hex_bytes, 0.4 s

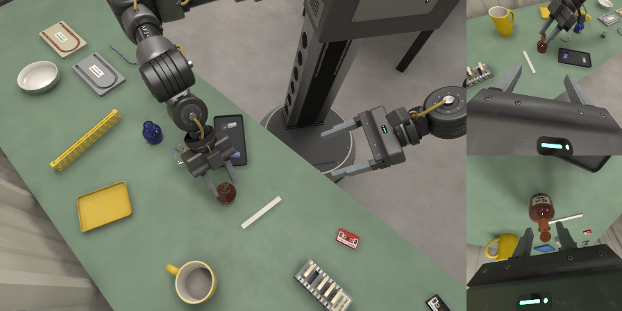R -36 631 239, 33 82 -47, 82 0 57, 46. L 201 524 267, -82 56 -9, -6 7 100, 85. Camera 707, -2 89 45, 100 2 0

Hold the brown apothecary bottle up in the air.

80F7FB86D8008008009528008008008008008003A3
